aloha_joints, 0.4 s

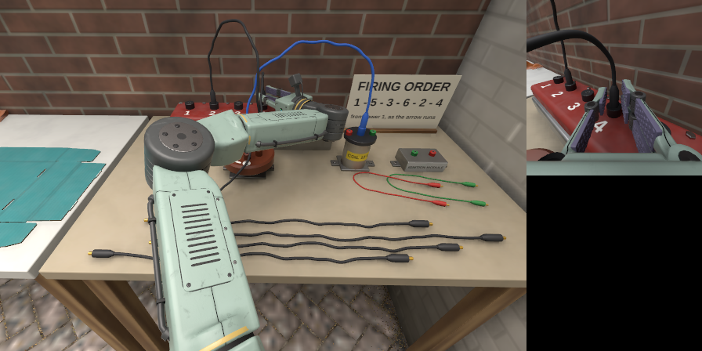R joints -31 106 102 88 -22 -93 78, 967 38 999, 76 64 -9, 64 -77 0, 24. Torso joints 568. Base. Camera 241 5 1307, 76 4 -65, 6 -100 0
[-0.537, 1.853, 1.784, 1.537, -0.392, -1.619, 1.369, 0.20, 0.568, 0.000, 0.000, 0.000]

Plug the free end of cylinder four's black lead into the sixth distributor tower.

[-0.669, 1.902, 1.655, 1.866, -0.439, -1.599, 1.443, 0.20, 0.569, 0.000, 0.000, 0.000]
